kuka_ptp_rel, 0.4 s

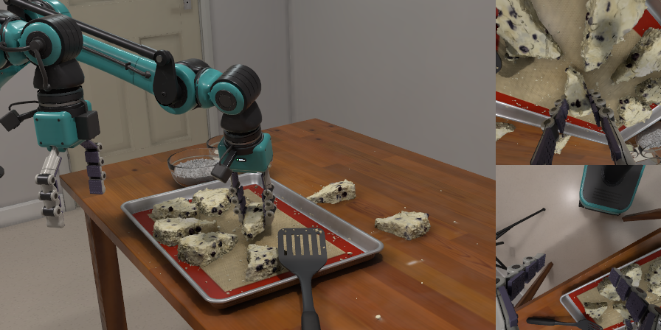R joints -1 16 116 0 90 1, 525 -171 149, 0 0 -100, 0 100 0, 116. L joints -14 60 106 -15 93 99, 737 75 46, 1 26 -96, -100 7 1, 37. Torso joints 15. Camera 1022 -973 528, -25 91 -34, 97 25 -5

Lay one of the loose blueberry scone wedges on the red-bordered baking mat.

L: PTP_REL {A1 0.02, A2 0.50, A3 1.01, A4 0.21, A5 -0.03, A6 0.45}
L: GRIP(36.7)
